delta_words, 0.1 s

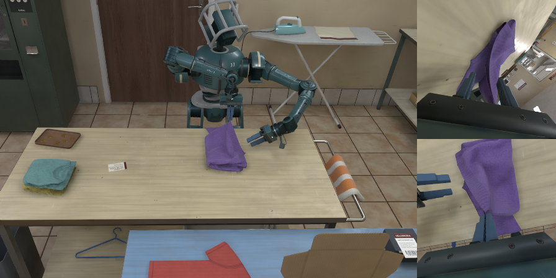R 142 1038 1598, 1 98 -21, -100 0 -4, 2. L 249 1115 1498, -85 52 -3, -45 -77 -46, 48. Base. Camera 2050, 2 59 81, 100 -3 0

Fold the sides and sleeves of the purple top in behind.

R right 0 tipaway 0 close 1 L left 4 up 2 away 7 tipaway 6 ccw 1 tipleft 1 B500500500
